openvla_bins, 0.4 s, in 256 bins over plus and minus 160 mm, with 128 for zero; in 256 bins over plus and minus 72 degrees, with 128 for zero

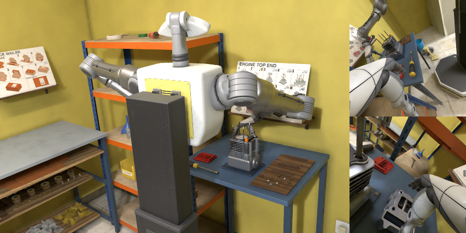R 397 132 1867, 8 95 31, -76 -14 63, 104, tips 8 -19 129, 25 122 130, 7 122 130, -11 122 127. L -56 148 1819, 8 95 31, -93 -4 36, 74, tips 9 10 133, 16 -112 134, 6 -47 81, -11 -43 72. Base. Camera 817, -8 -95 -31

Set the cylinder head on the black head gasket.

128 130 128 128 128 128 255 128 129 128 128 128 128 128 128 128 128 128 128 128 128 128 128 128 128 182 128 128 128 128 128 128 128 128 128 128 128 128 128 128 128
